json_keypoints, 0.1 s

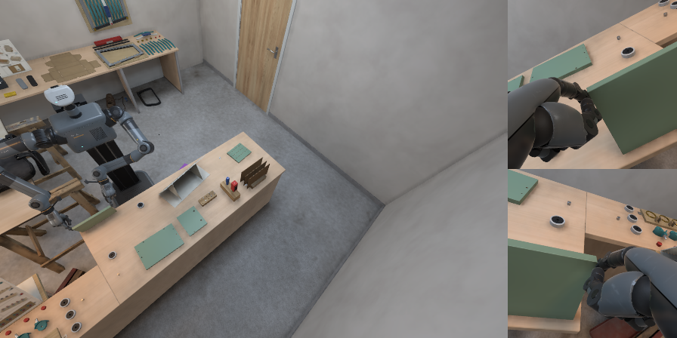R 426 -388 146, -2 27 -96, 95 -28 -10, 0, tips 35 77 95, 29 110 121, 6 40 65, -13 37 60. L 407 -127 140, 4 -22 -97, -99 -11 -1, 0, tips 36 -77 95, 29 -108 121, 6 -40 65, -13 -38 59. Base. Camera 1471 117 1700, -35 43 -83, 63 76 13
{"right": {"points": [428.2, -420.6, 261.3, 416.6, -385.4, 146.8, 435.7, -391.0, 144.8], "thumb": [35.0, 77.0, 94.7], "index": [29.5, 109.6, 120.7], "middle": [5.6, 40.1, 65.0], "ring": [-13.0, 37.3, 59.5]}, "left": {"points": [402.7, -100.5, 256.6, 397.3, -128.5, 139.6, 417.2, -126.4, 139.9], "thumb": [35.5, -77.4, 94.9], "index": [29.3, -107.7, 121.0], "middle": [5.6, -40.5, 64.6], "ring": [-13.0, -37.7, 59.5]}, "base": [0.0, 0.0, 0.000]}

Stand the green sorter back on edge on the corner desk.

{"right": {"points": [411.9, -415.5, 261.8, 403.8, -378.8, 147.4, 423.2, -383.8, 146.2], "thumb": [34.9, 77.0, 94.7], "index": [28.6, 103.7, 122.5], "middle": [5.6, 40.1, 64.9], "ring": [-12.9, 37.3, 59.4]}, "left": {"points": [384.9, -107.0, 254.4, 382.2, -134.6, 137.2, 402.1, -133.4, 138.1], "thumb": [34.9, -77.4, 95.6], "index": [28.3, -101.2, 122.9], "middle": [5.6, -40.5, 64.5], "ring": [-12.8, -36.9, 59.8]}, "base": [-0.1, 0.0, 0.000]}
